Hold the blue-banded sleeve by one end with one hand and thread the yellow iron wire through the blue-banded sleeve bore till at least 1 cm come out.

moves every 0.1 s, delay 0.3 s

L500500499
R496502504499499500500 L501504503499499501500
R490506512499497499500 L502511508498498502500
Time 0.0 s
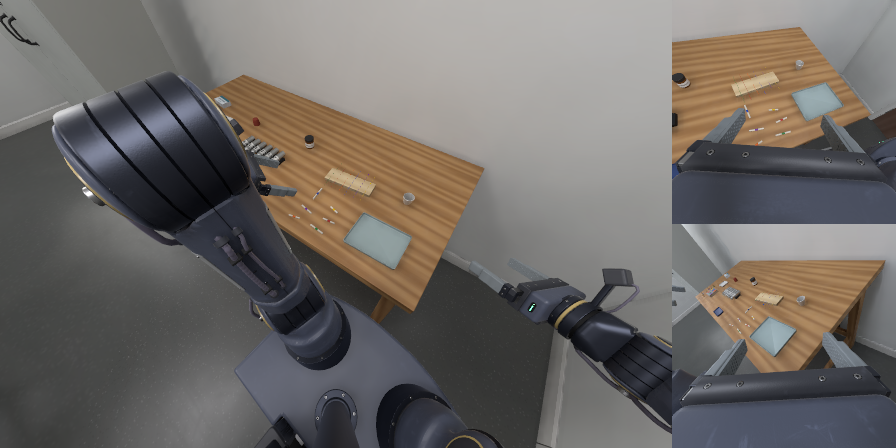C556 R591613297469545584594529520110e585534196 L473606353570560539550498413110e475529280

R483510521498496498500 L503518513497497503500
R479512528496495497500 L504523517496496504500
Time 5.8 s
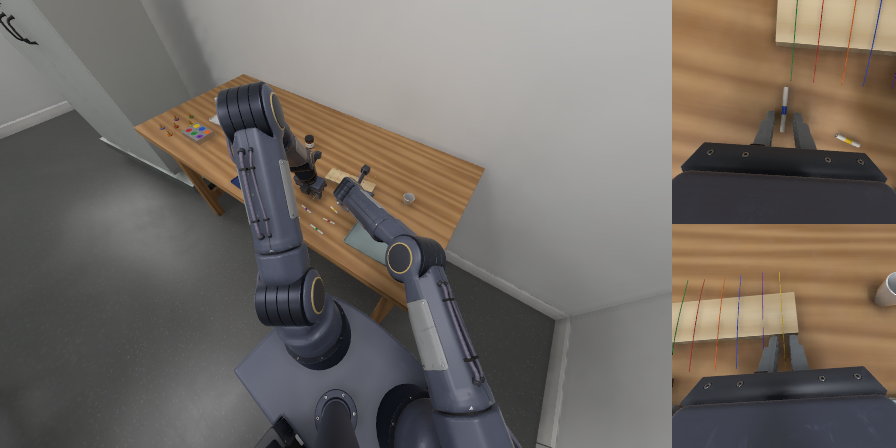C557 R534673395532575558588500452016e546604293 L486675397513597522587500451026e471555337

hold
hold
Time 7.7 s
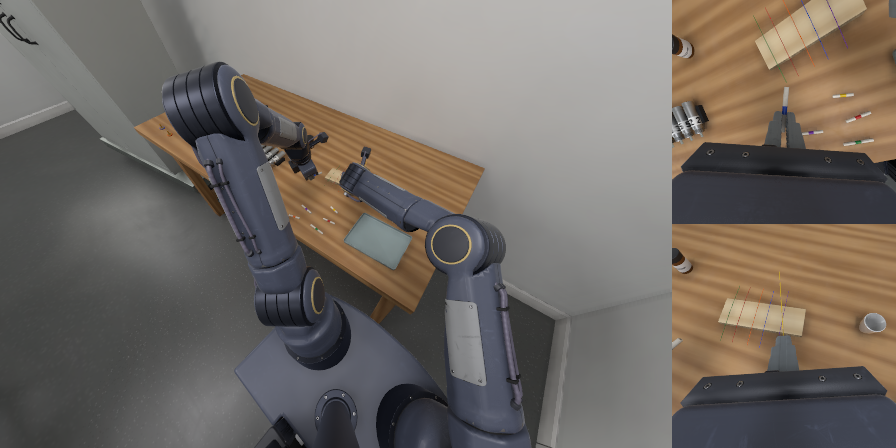C557 R528650389515574565597500478000e558580288 L483648397512594532544524414007e466542319

R491499488501491501500 L496499498507518502500
R490499487501491501500 L497499498507518501500
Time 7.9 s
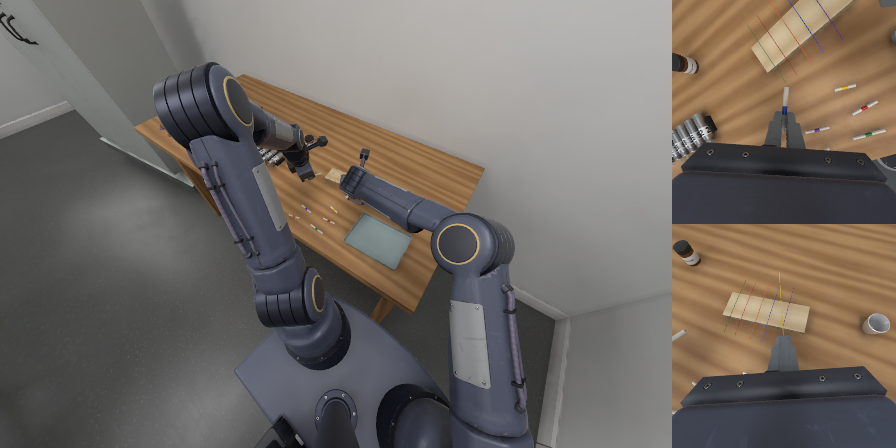C557 R527650388512574566598500482000e559578287 L483648396514593534535528411007e465541317

R490499486500492500500 L497499498507518500500e483504497
R490499486500492500500 L497499498508518500500
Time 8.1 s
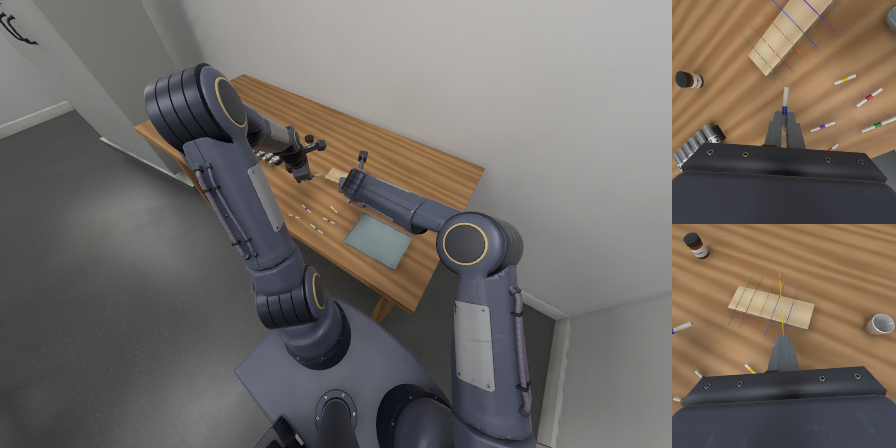C557 R525650385507574567599500490000e561575286 L482647396518591538519534408007e463541316

R490499485500492500500 L496499497508518500500
R489499485501491500500 L497499497508518499500
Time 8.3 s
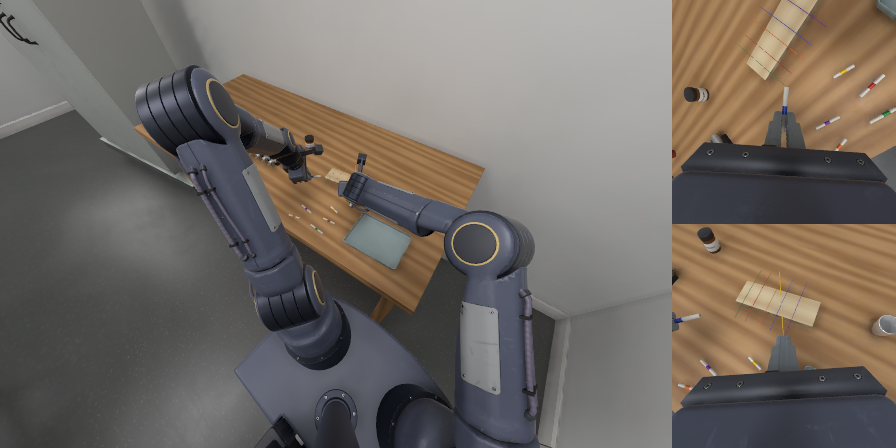C557 R523650382502574567600500496000e563573285 L481647396523589539507539408007e460542315

R488499485501491500500 L497499497507518498500
R488500484500492500500 L497499498507519498500
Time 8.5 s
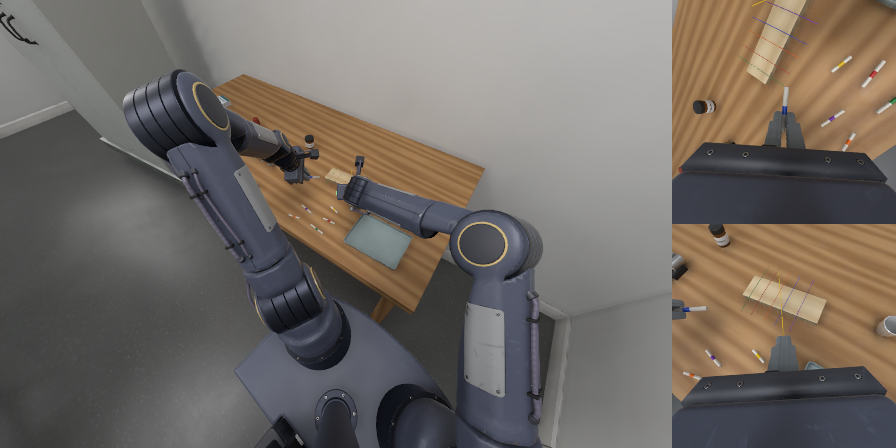C557 R521650379498574567600500502000e564572284 L480648396528587541494544411007e456543315

R488499484500492500500 L498499498507519498500
R488499483500491500500 L497499498507518497500e476514501
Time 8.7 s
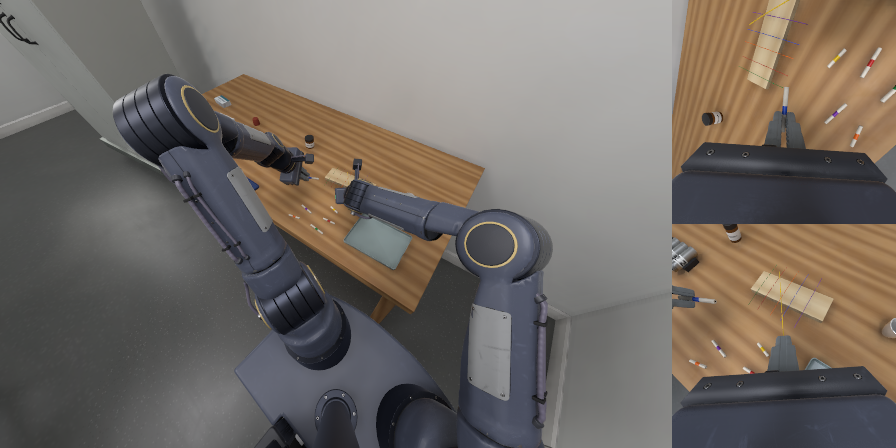C556 R518650376494573568600500509000e565570283 L480648395535584542483549415007e453544314

R487499482501491500500 L497499497507518497500
R487499482501492501500 L497499497507518496500
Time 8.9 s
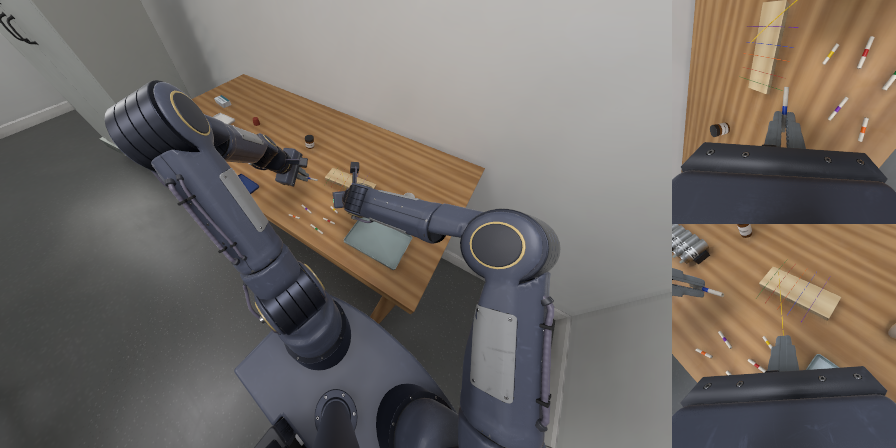C557 R515650373490573567599500515000e566568282 L479647395542581540472554420007e449546314

R487500481500492501500 L498500498507518496500
R487499482500492500500 L497500498506518496500
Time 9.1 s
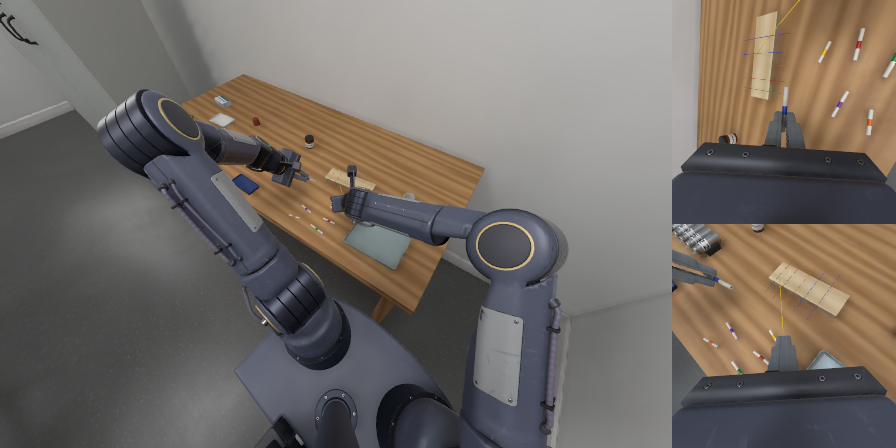C557 R513650370486573567598500522000e567567281 L478648395549578538463558427007e444549314

R485499481500492500500 L497499498505518495500
R484500480500492500500 L497499498505518494500
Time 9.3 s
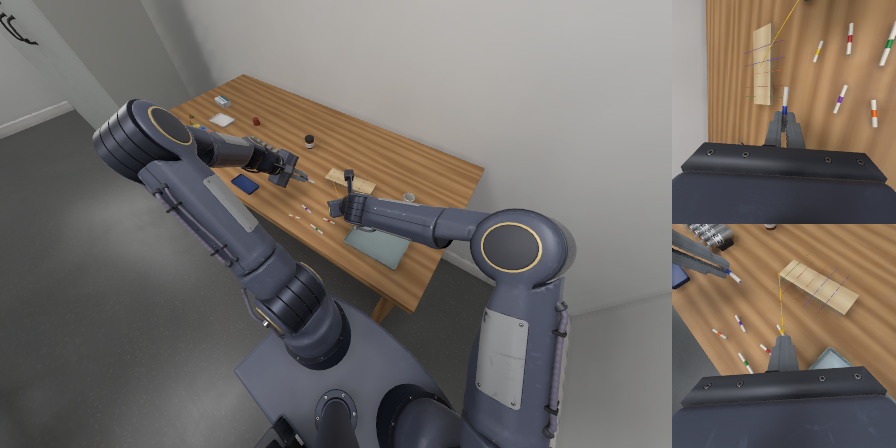C556 R510650367482573566597500526000e567565280 L478648395554576536457562434007e439552314

R485499480501491500500 L498499498505517494500
R485499479501491500500 L498499498504517494500
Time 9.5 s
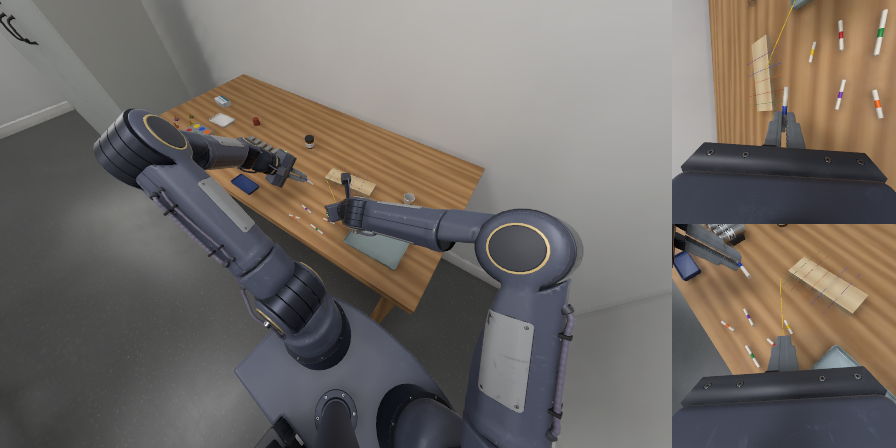C556 R508650363478573565595500532000e568564279 L477648394561572532451566443007e435556315

R488499483500493500500 L498499498503514496500
R491500488500496501500 L499500498502510497500
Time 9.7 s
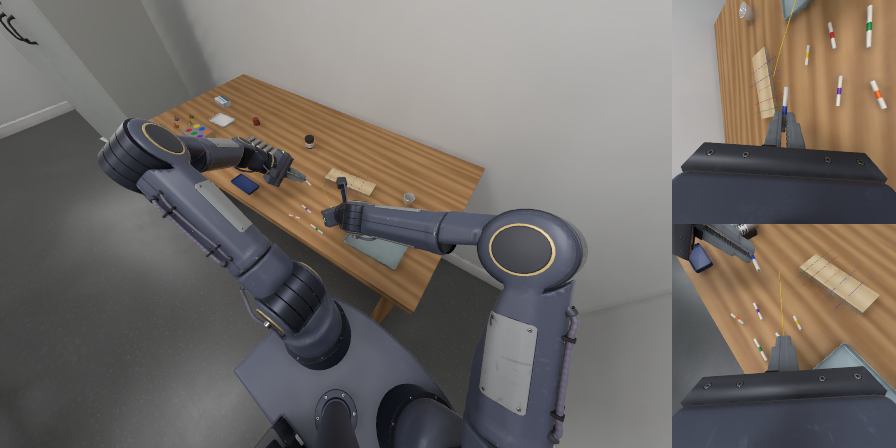C556 R503650358473573563592500539000e568563278 L477648394570567524446572455007e432560317

R496500492500498501500 L499499499502505498500
R499499496500499500500 L500499499
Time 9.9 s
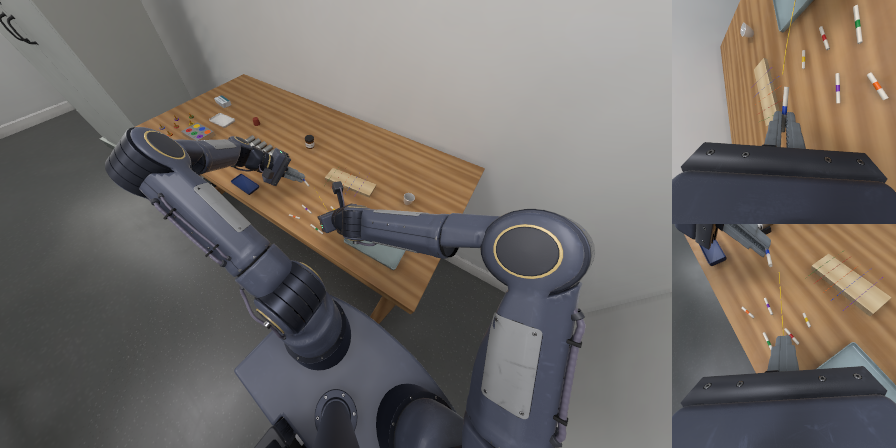C556 R500650354469572562589500545000e568561277 L476648394575564517444575464007e429565319

R500499498 L500499498500500500500
hold
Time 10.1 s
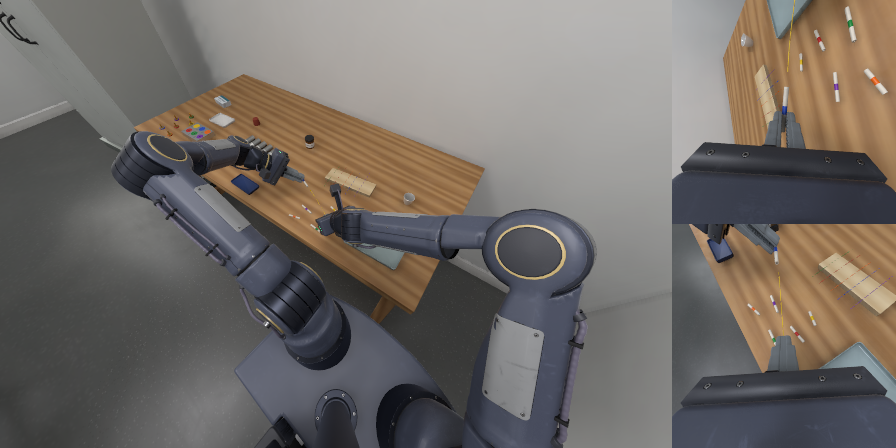C557 R499650352467572561588500547000e568561277 L476648394577562513444576469007e428568320

L500499499
hold
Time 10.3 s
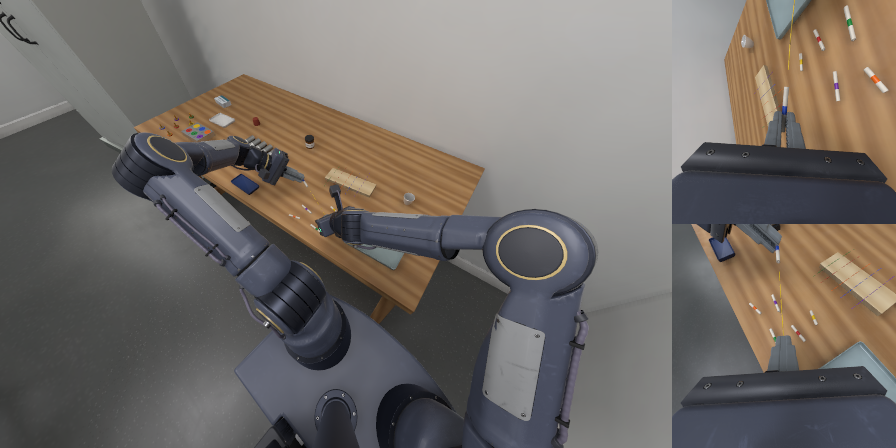C556 R499650352467572561588500548000e568561276 L476648394577562513444577470007e427569320

hold
R498498501
R496498504
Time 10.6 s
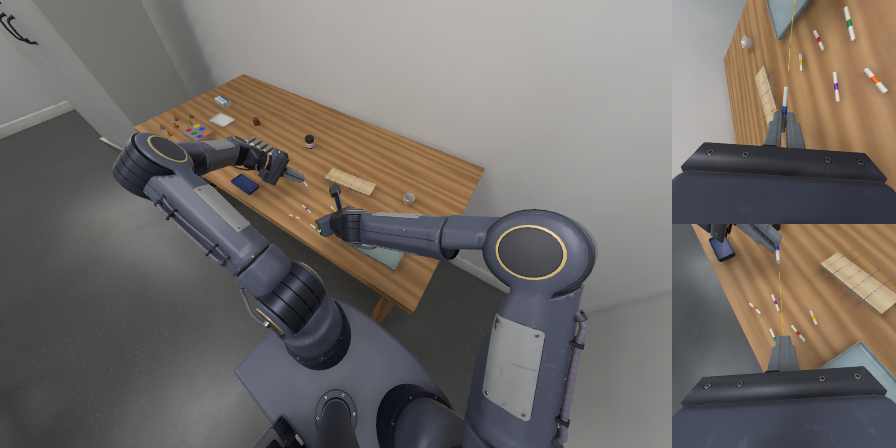C556 R499650352467572561588500548000e568561277 L476648394577562513444577469007e427569321

R495498506
R496499506
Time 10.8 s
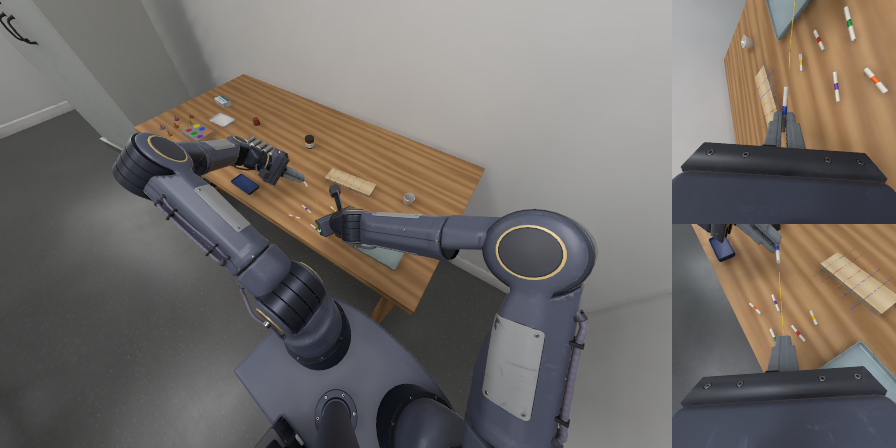C556 R499650352467572561588500548000e568561277 L476648394577562513444577469007e427569321

R497499504
R498499503
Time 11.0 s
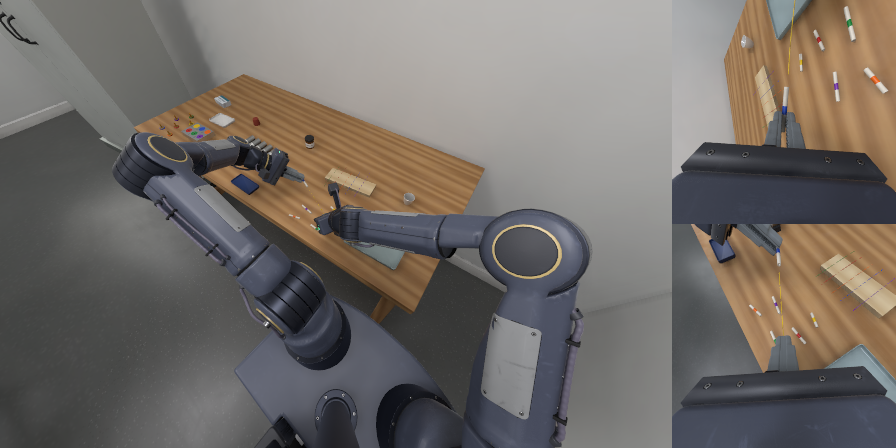C556 R498649353467572561588500548000e567561277 L476648394577562513444577469007e427569321

hold
hold
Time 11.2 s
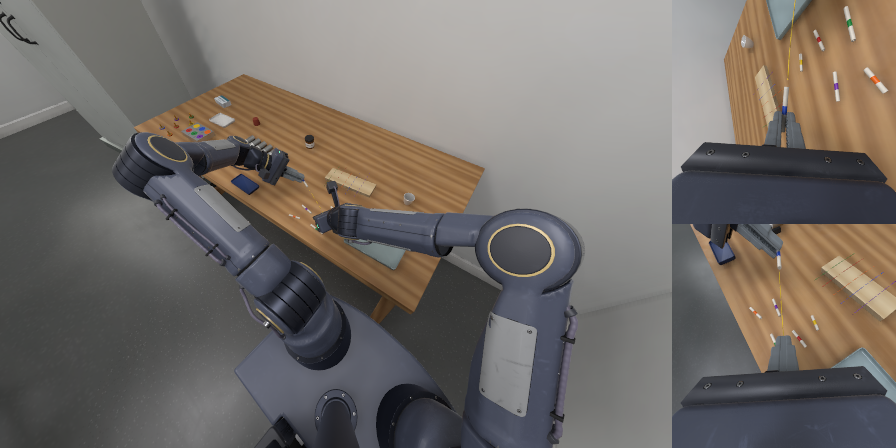C557 R497649355467572561588500548000e567563278 L476648394577562513444577469007e427569320

hold
R501499500
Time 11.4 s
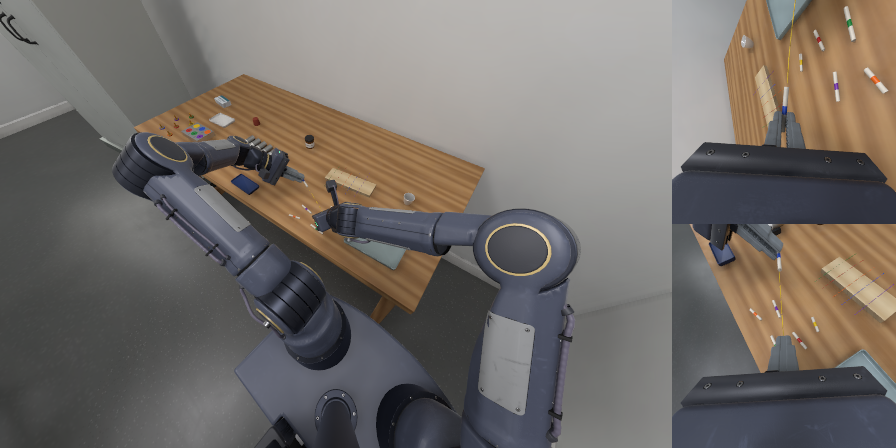C556 R496649355467572561588500548000e566563278 L476648394577562513444577469007e427569320

R500499501
R499499501
R499499501
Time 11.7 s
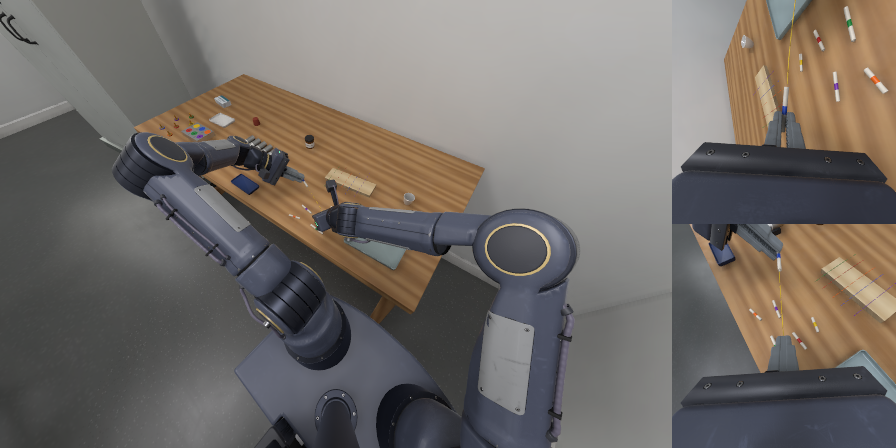C556 R496649356467572561588500548000e566563279 L476648394577562513444577469007e427569320

R499499501
R498500502
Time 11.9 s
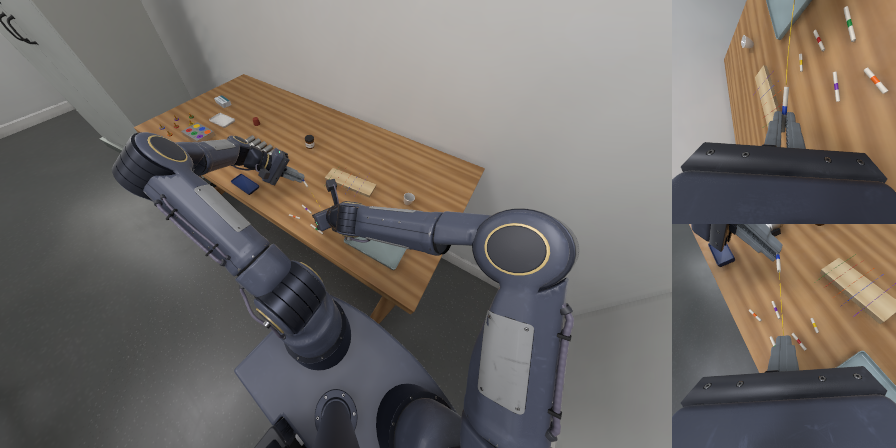C556 R496649356467572561588500548000e567564279 L476648394577562513444577469007e427569320

R498499503
R498499503
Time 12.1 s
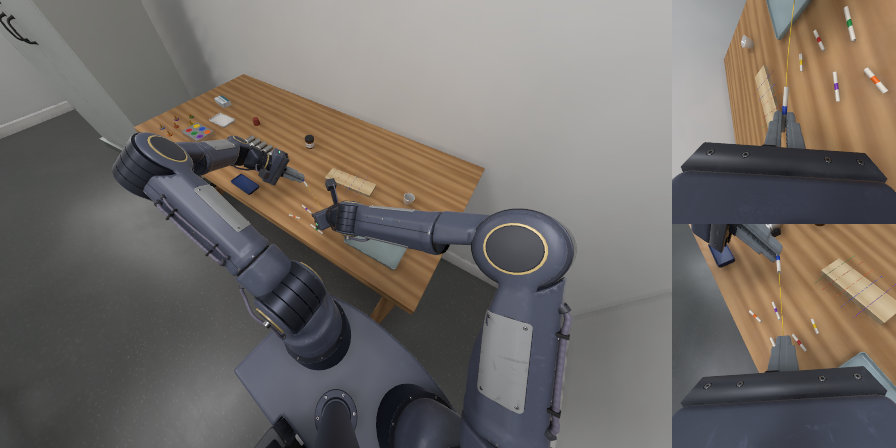C556 R496649357467572561588500548000e566564279 L476648394577562513444577469007e427569320

R499499501
hold
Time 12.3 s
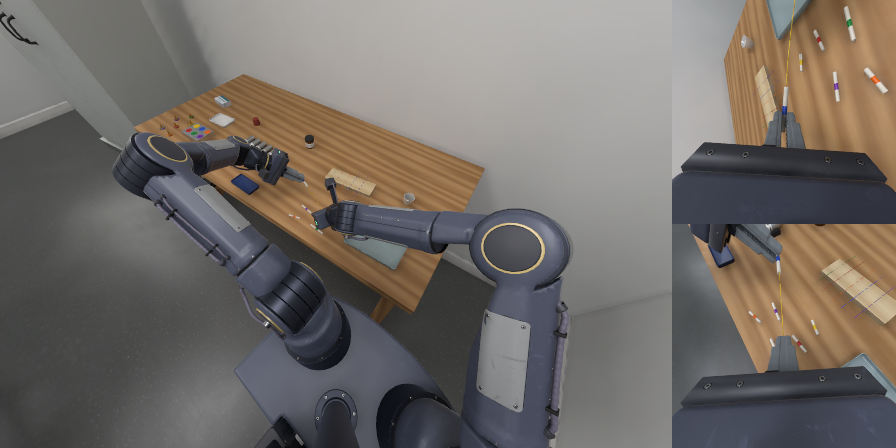C556 R496649357467572561588500548000e566565279 L476648394577562513444577469007e427569320

hold
R497500503501500500500
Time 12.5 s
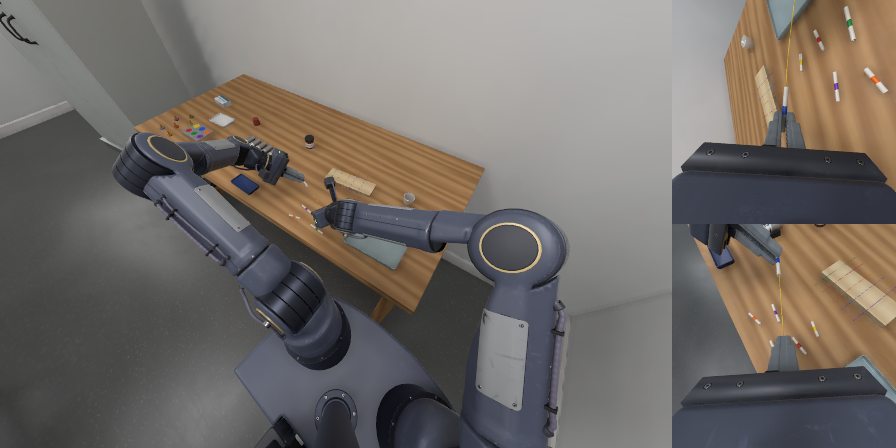C557 R495649358467572561588500548000e566565280 L476648394577562513444577469007e427569320

R495501508502500500500
R493501512
R492500515
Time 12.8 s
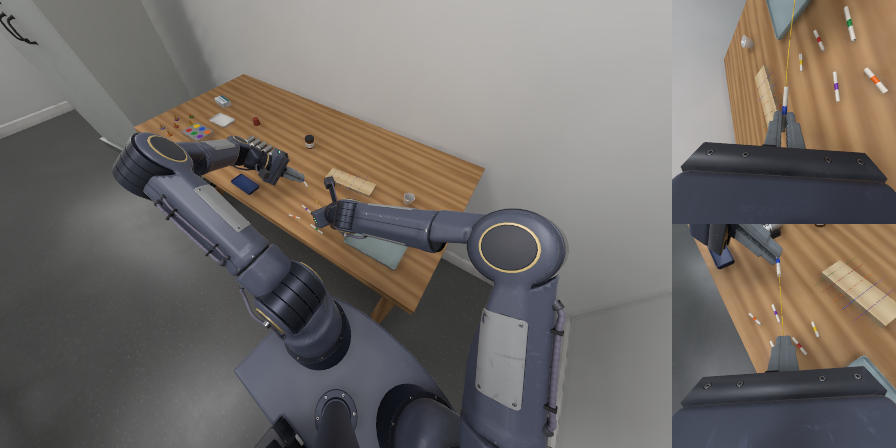C557 R495649358467572561588500548000e566565280 L476648394577562513444577469007e427569320

R491499516
R491499517500500500500
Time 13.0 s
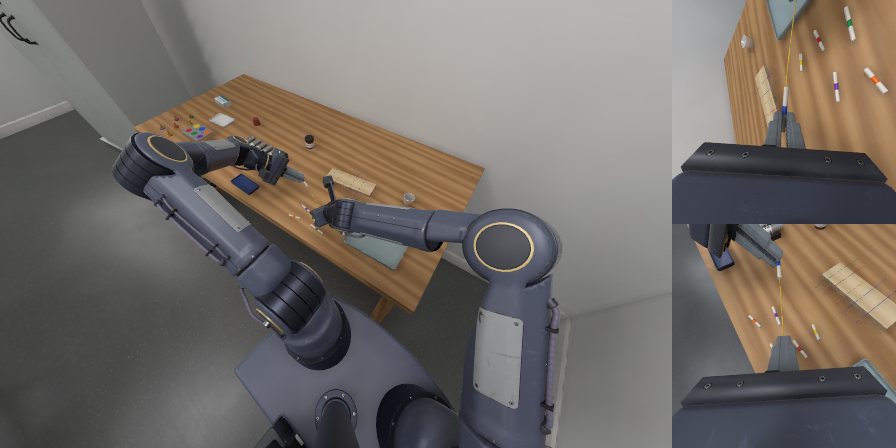C556 R494650360467571562588500548000e565567281 L476648394577562513444577469007e427569320

R490497516499500500500
R491497516
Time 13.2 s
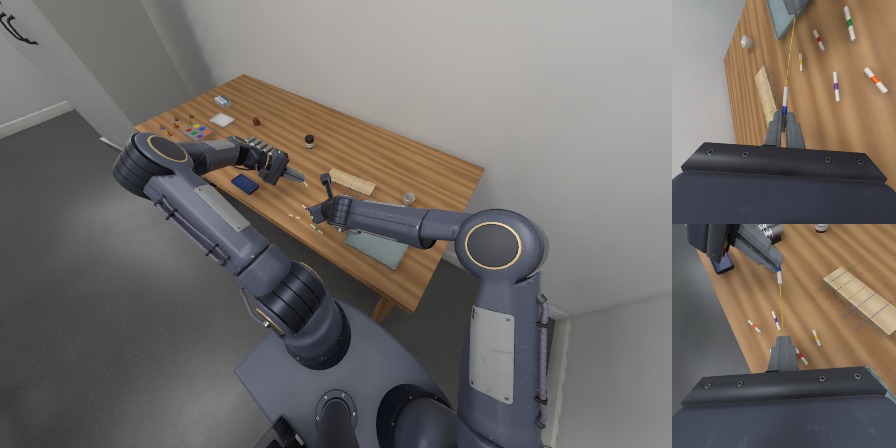C557 R492650364467571562588500548000e564570283 L476648394577562513444577469007e427569320

R491497516498500499500
R491497515497500498500
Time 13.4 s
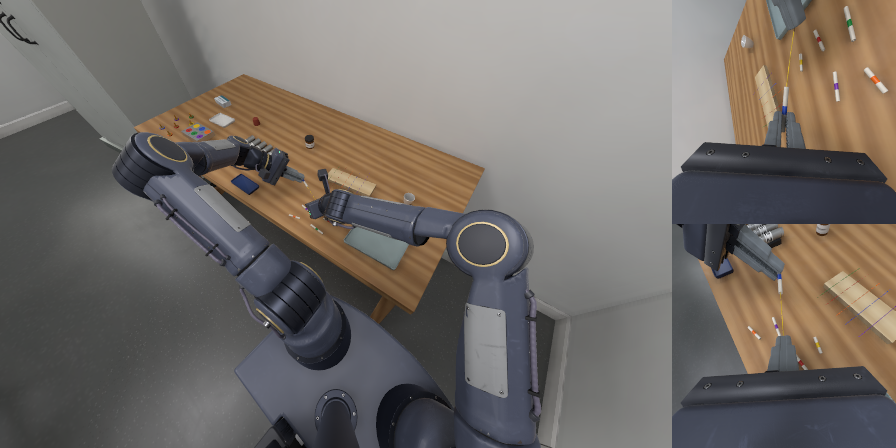C557 R490650368467571562588500548000e562573285 L476648394577562513444577469007e427569320

R493497512
R495498508499500499500
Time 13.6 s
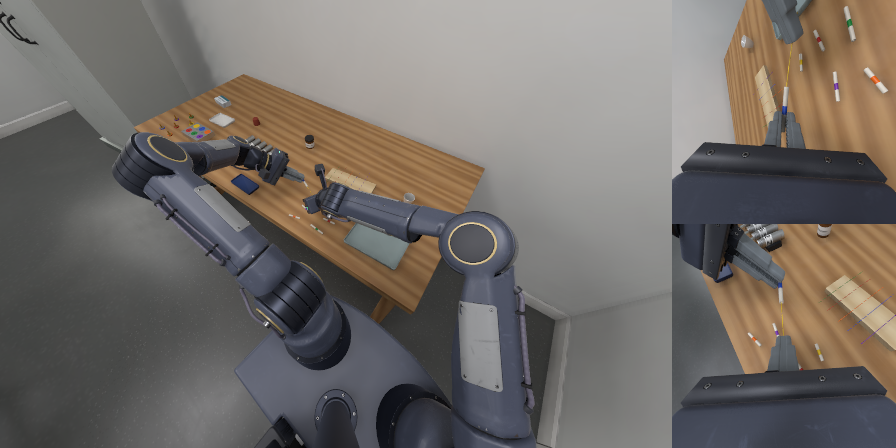C557 R488649372467572561588500548000e561577287 L476648394577562513444577469007e427569320

R497498504
hold
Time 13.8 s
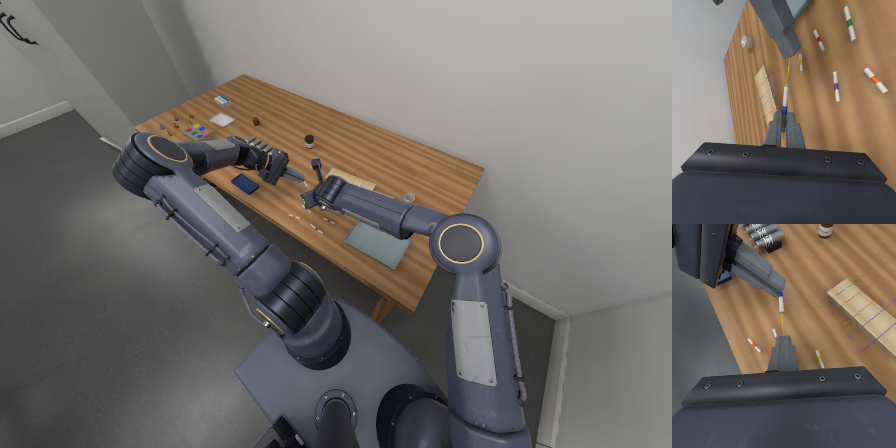C557 R486649374468574559588500548000e559582289 L476648394577562513444577469007e427569320

hold
hold
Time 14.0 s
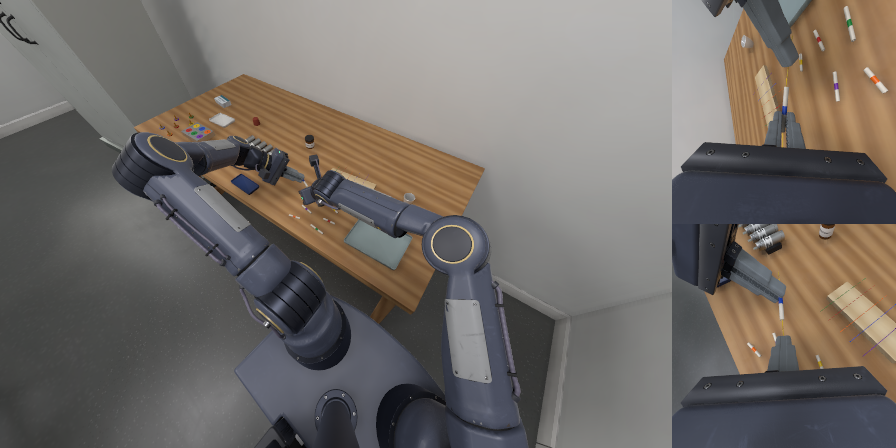C557 R485649377469575558588500548000e557584290 L476648394577562513444577469007e427569320

hold
R500499499500500500524
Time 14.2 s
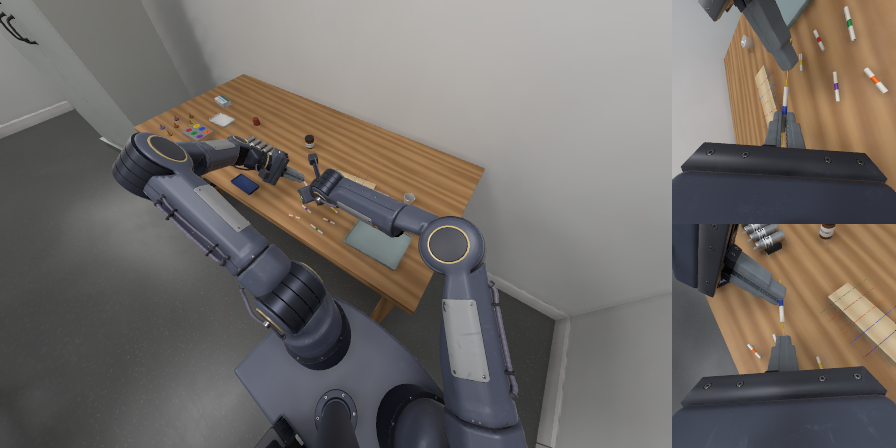C557 R484649378469575558588500548000e557585290 L476648394577562513444577469007e427569320

hold
R500499498
hold
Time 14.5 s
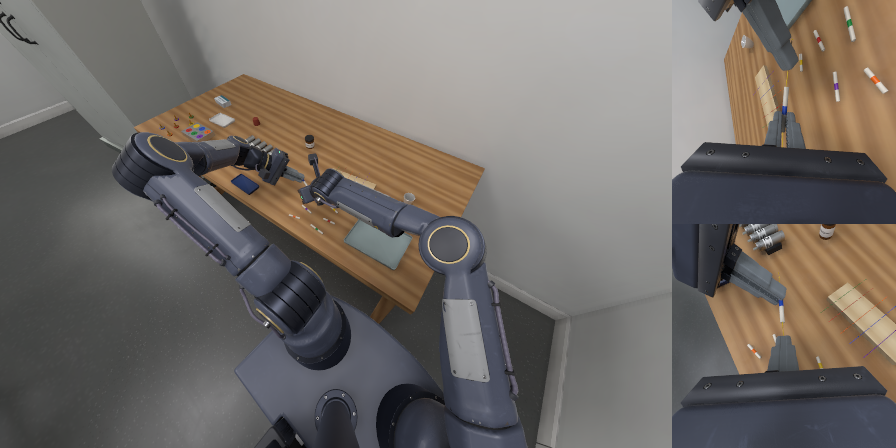C557 R484649378469575558588500548000e557585290 L476648394577562513444577469007e427569320

hold
hold
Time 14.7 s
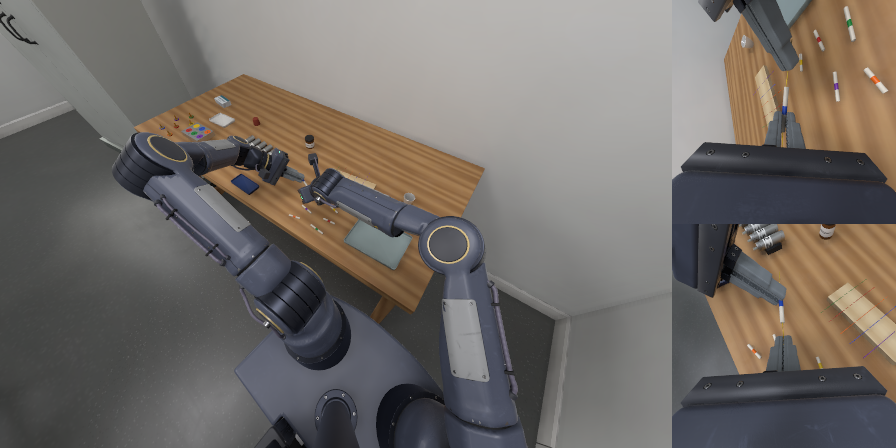C557 R484649378469575558588500548001e557585290 L476648394577562513444577469007e427569320

hold
R501494496 L500500499499500503500
